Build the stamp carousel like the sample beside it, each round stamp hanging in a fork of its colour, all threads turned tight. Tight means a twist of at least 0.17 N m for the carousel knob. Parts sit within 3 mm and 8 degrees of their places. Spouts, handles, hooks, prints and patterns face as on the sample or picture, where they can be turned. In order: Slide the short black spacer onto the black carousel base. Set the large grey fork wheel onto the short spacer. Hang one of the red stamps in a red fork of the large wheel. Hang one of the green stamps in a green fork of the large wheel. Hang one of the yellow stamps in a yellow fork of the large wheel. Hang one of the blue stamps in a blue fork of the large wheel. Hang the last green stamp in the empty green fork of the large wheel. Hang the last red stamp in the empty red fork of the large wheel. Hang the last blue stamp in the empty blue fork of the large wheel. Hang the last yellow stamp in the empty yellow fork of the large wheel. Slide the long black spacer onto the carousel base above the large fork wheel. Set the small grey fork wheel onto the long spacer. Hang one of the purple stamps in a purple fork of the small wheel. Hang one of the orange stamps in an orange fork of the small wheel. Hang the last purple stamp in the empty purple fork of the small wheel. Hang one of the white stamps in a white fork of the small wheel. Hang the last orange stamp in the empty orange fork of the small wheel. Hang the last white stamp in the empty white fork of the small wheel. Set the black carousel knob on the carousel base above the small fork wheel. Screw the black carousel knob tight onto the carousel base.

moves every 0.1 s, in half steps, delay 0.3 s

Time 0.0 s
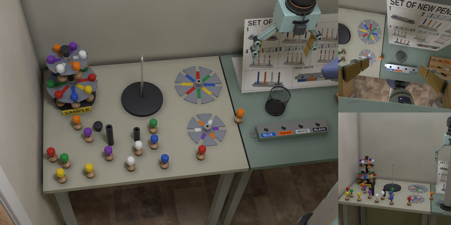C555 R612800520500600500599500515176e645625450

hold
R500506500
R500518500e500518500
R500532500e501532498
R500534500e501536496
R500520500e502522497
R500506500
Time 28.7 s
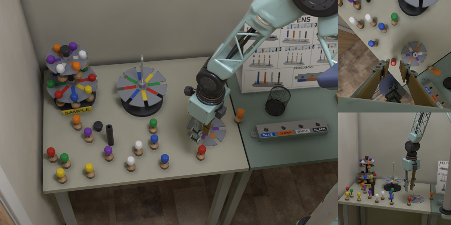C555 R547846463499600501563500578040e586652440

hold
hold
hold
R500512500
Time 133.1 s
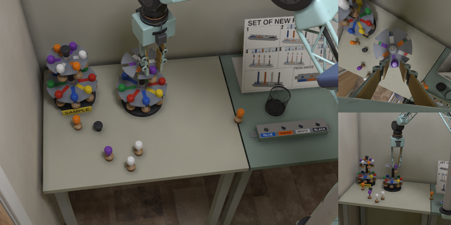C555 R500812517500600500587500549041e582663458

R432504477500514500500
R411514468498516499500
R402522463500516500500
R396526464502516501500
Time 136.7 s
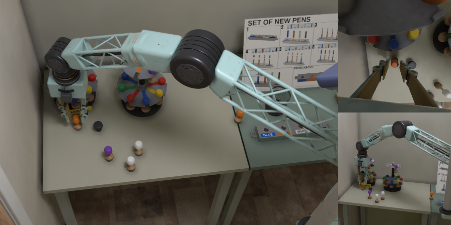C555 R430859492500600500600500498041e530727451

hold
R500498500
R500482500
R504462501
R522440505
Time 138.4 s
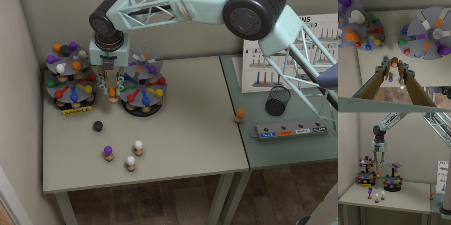C555 R468822499498600500600502498028e558681451

R538474510
R518490506
R508498503
hold
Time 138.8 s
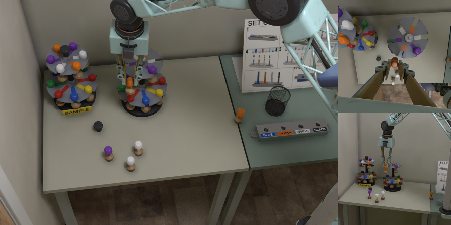C555 R482812502498600500600502498028e571668451

hold
R503500515
R508500532
R511500544
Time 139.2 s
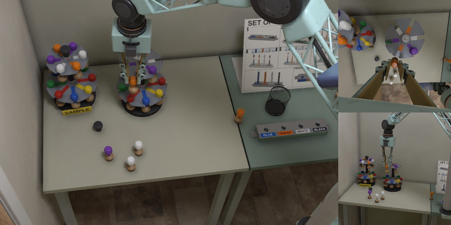C555 R484812502500600500600500498028e572667451

R512502543
R512504533500496500500
R514502521500492500500
R515500507502488501500
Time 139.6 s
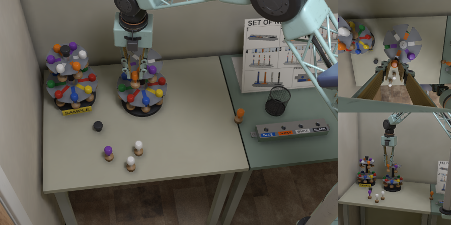C555 R486812510500600500600500498028e573669455

R517500501503486500500
R518500499503484500500
R516502500501482498500
R518500499500482500500
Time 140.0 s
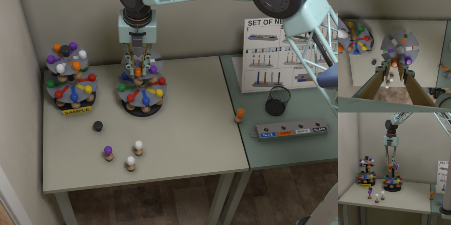C555 R489812513500600500600500505028e574668457

R517500501500484500500
R519500502498484499500
R516502505498484499500
R518502506498484499500
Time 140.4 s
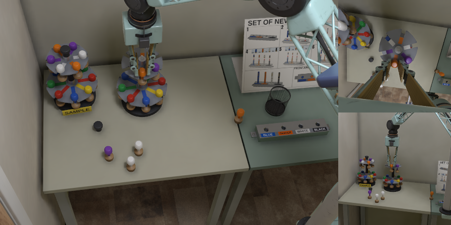C555 R492812512500600500599500517028e576667456

R518500506500484500500
R516500505501482498500
R515502507501482498500
R514502508500482500500
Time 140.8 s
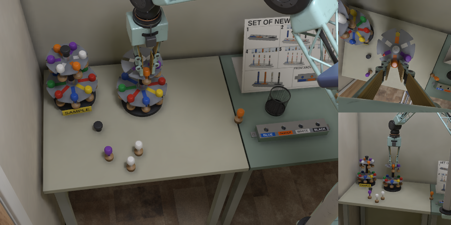C555 R496812514500600500596500529028e579665457

R514502511500484500500
R514500511500484500500
R513502510500486500500
R508504506500490500500
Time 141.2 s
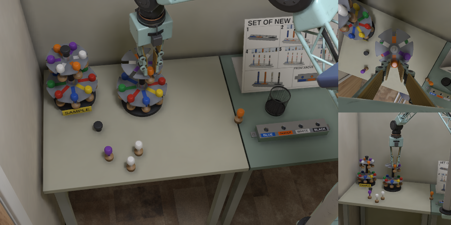C555 R499813515500600500591500542028e580664458

R500506500500494500513
hold
hold
hold
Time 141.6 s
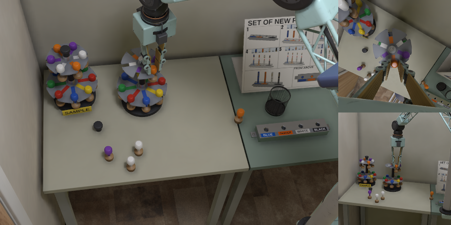C555 R501814517499600500587501549029e581664459

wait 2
R500484500
R498470499
R495466493500504500500
R490478484500506500500
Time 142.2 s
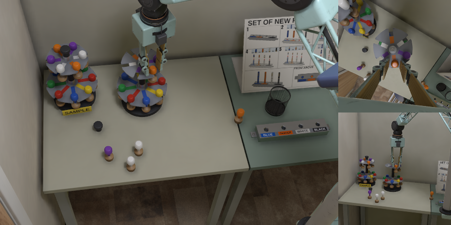C555 R501814516500600500587500549041e581664458

R477492464498510499500
R465502444500512500500
R452514426501514498500
R446520417501516498500
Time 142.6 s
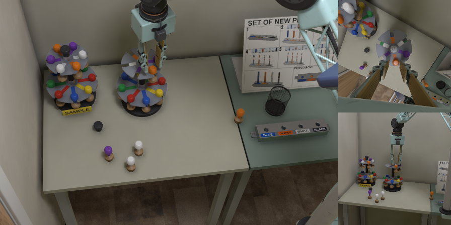C555 R499808515499600500588501547041e582662456

R441526413500516500500
R441528413499516502500
R444528412499516502500
R446532414499516502500
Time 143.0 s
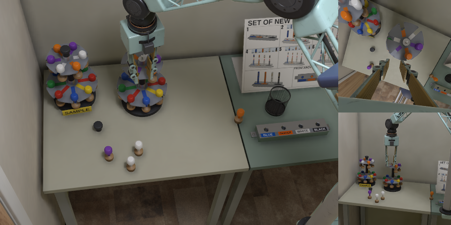C555 R489811499501600501593499536041e574664447

R445538415499516502500
R445544418498518503500
R448552423498518503500
R453562427499518502500
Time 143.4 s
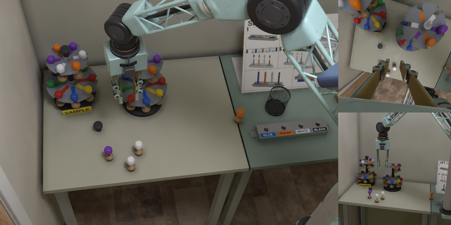C555 R479816483501600501596499526041e568666441

R458574436499518502500
R465584447498518503500
R476584466498518503500
R486580479498514503500
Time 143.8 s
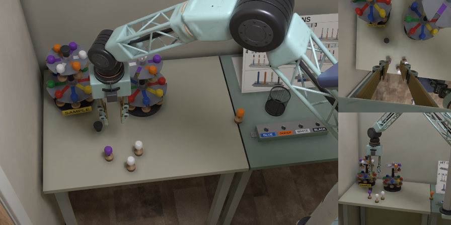C555 R467829465501600501599499512041e555676432

R496562492498510503500
R500542500500506503500
R502520501500504503500
hold
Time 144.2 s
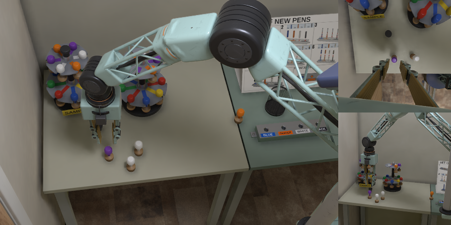C555 R463844458501600500600499501041e548683431

hold
hold
R499510502
R499522502
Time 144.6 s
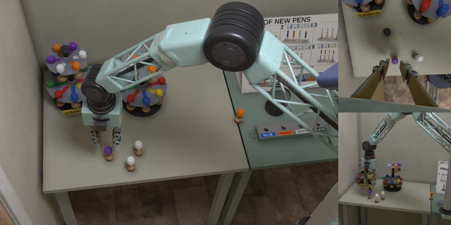C555 R462850458500600500600500498041e546686432

R499536502
R502540501
R502536501
R500526500
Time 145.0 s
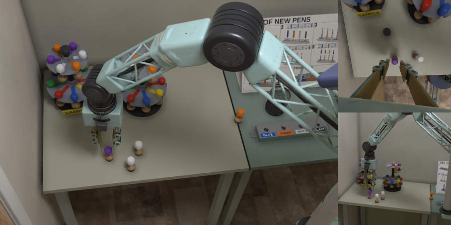C555 R462853459500600500600500498041e545688432

R500512500
hold
R500500500
R500498500500500500485
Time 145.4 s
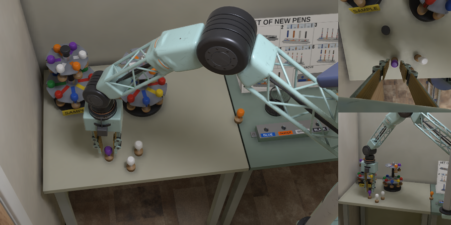C555 R463859459500600500600500498041e543691433

hold
R500500500
hold
R499498502
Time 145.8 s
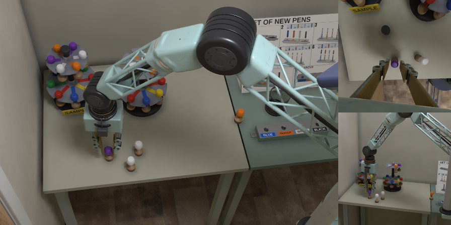C555 R463859459500600500600500498037e543691433

R499484502
R500466503
R509444515
R516430531
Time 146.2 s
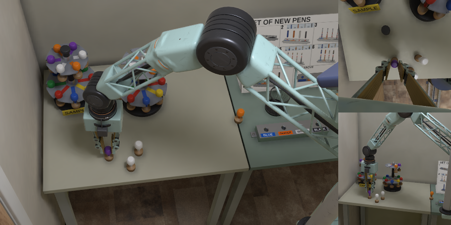C555 R462858459500600500600500498028e543691433

R526424551
R530424562
R534428570
R534430573
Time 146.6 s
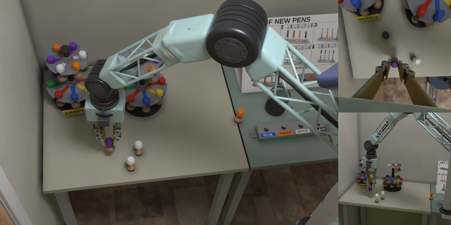C555 R465845465499600501600501498028e550682435

R536432577
R536436577
R538436578
R537438575
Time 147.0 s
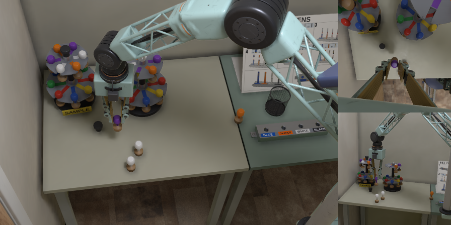C555 R472832478499600500600501498028e557676440

R535444571
R530452562
R521464547
R515476532
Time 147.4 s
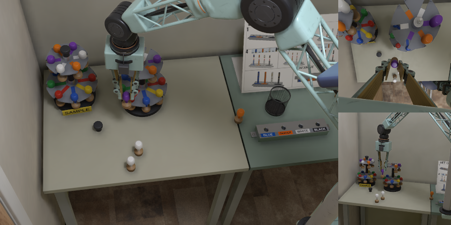C555 R479819493499600500600501498028e566670447

R508488516
hold
hold
hold
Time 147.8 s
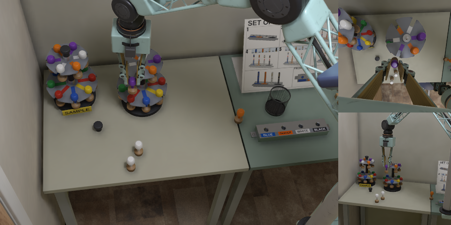C555 R484812502499600500600501498028e572667451

R504500514
R509500530
R512502543
R512502543
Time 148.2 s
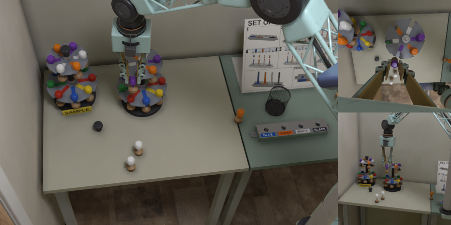C555 R484812503500600500600500498028e572667451

R512502533500496500500
R514502521500492500500
R514502508500488500500
R517502501503486500500
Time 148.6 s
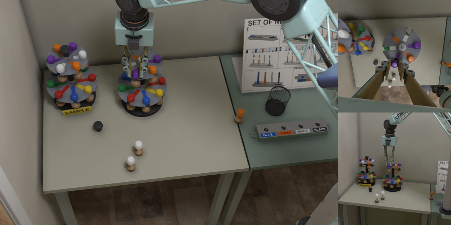C555 R487812512500600500600500499028e573669456

R518500499503484500500
R520500498501482498500
R517500501500484500500
R517500501498484499500
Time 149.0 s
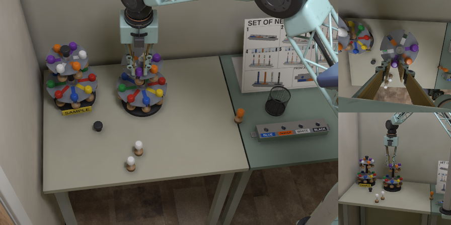C555 R489812513500600500600500507028e574668457

R518498504498484499500
R516502505498482499500
R518502504500482500500
R516502505500484500500
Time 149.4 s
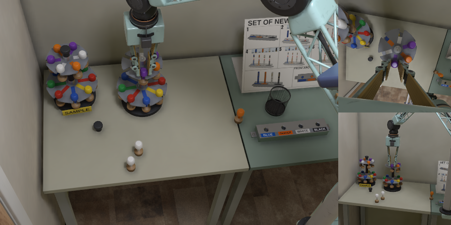C555 R493812513500600500598500521028e577666456

R516502505501484498500
R515502510501484498500
R515500510500482500500
R515500510498482499500
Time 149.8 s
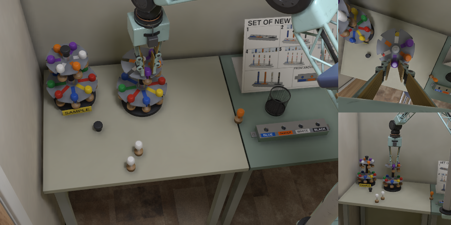C555 R497813514500600500595500531028e579665457

R514500511498484499500
R511502509500486500500
R508504506500490500500
R500506500500494500513
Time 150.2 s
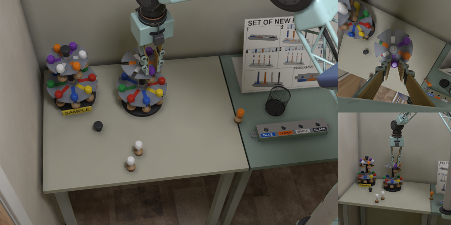C555 R500813516500600500590500544028e580664458

hold
hold
hold
hold
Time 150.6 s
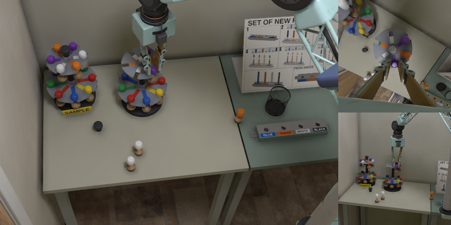C555 R500814517500600500587500549032e581664459

hold
R500484500
R500468497500502500500
R500464487500506500500
R495478473500510500500
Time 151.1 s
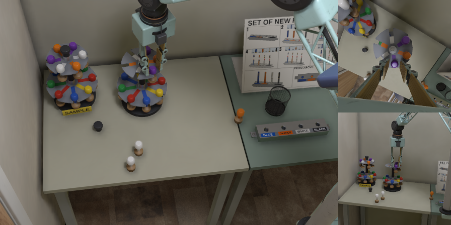C555 R500813517500600500587500549041e581664459

R488500447500514500500
R482514422501516498500
R477526403501518498500
R478534396500520500500
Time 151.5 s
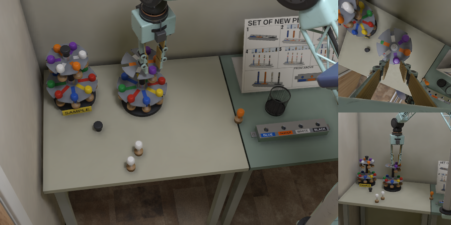C555 R500808513500600500590500544041e582661456

R479540394497522500500
R478546396497522500500
R477556403497522500500
R482566410497522500500
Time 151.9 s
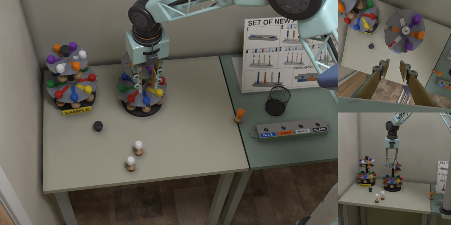C555 R496814493500600501595500531041e579659446

R485580422497522500500
R487590436499522502500
R489596456499522502500
R494590475499520502500
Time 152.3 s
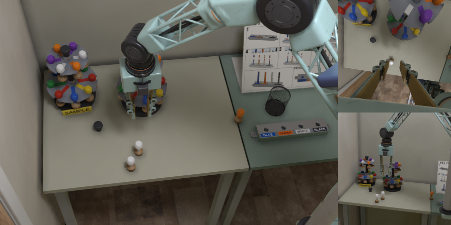C555 R491828471501600501599499514041e570663437

R497572490498514503500
R500550497498508503500
R502520501499504502500
R500508500
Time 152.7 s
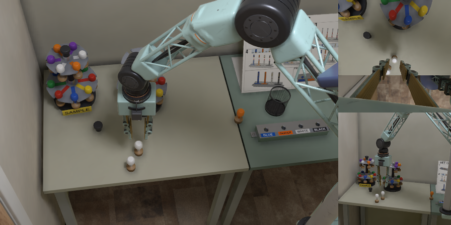C555 R489847465501600501600499500041e560672436

R500500500
hold
R500502500
R500510500
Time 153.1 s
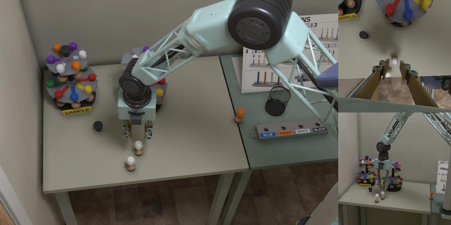C555 R490850465500600500600500498041e559673437

R500522500
R500534500
R500538500
R499534502
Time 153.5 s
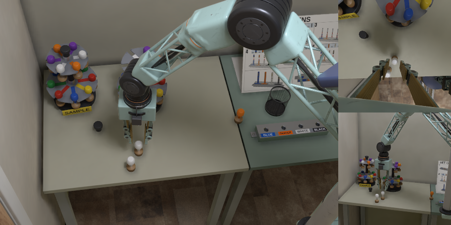C555 R490852465500600500600500498041e558675438

R502526501
R500514500
R500504500
hold
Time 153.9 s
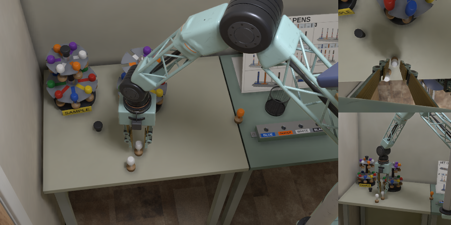C555 R490859465500600500600500498041e554679439

R500500500500500500485
R500500500
hold
hold
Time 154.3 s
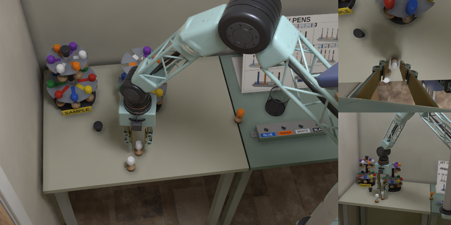C555 R490859465500600500600500498041e554679439

hold
hold
R500498500
R500482500
R499462502
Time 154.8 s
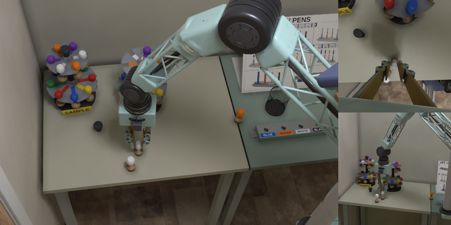C555 R490859465500600500600500498028e554679439

R498434512
R497416523
R495408542
R491408557
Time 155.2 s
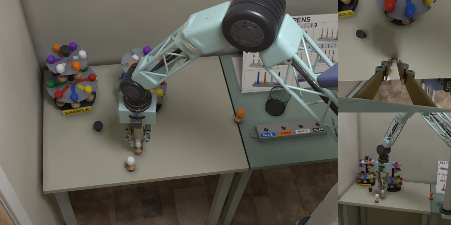C555 R489852466500600500600500498028e558675438

R488416573
R488420580
R487424584
R487430584
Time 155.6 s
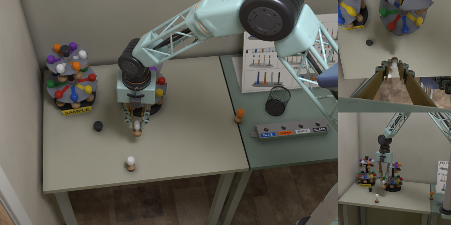C555 R488833477500600500600500498028e566667441

R488436583
R488446577
R491460559
R493474541
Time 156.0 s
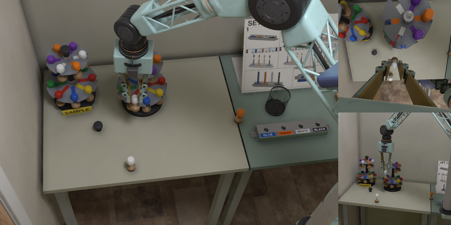C555 R485818493500600499600500498028e571666447

R497488520
hold
hold
hold
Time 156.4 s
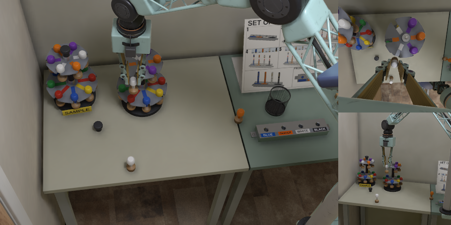C555 R484812502500600499600500498028e572668451

R503500515
R506500531
R512502543
R513502541
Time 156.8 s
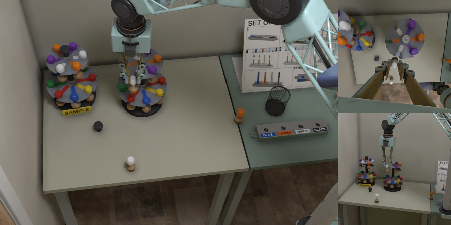C555 R484812503500600500600500498028e572668451

R514502531500496500500
R514502521502492501500
R514502508502488501500
R517500501500486500500
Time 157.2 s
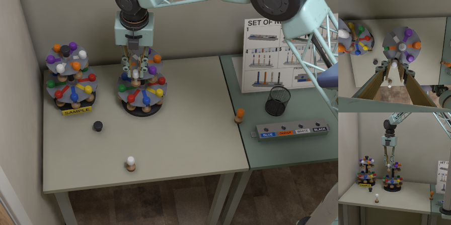C555 R487812512500600500600500499028e573669456

R517500498501484498500
R518500499501482498500
R518500499500482500500
R519502502500484500500
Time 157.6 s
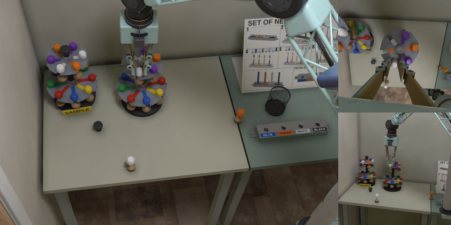C555 R490812512500600500600500509028e575668456

R519500502500484500500
R518500504500484497500
R519500505500484497500
R515502507498484499500
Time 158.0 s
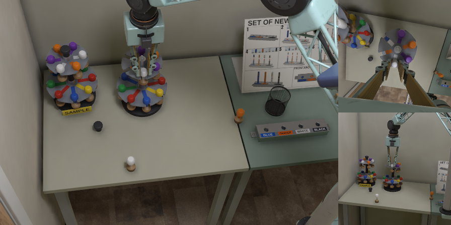C555 R493812513499600500598500520028e577666456

R515502507500482500500
R515502510500482500500
R515502507500484500500
R515500510500484500500
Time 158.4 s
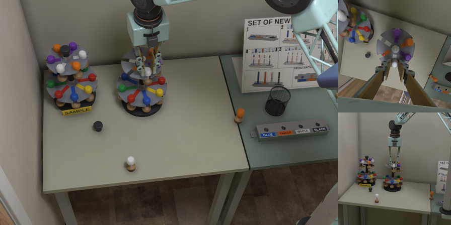C555 R497812514500600500595500531028e578665457

R514500511500484500500
R511500512501486498500
R506504505501490498500
R500506500500494500513
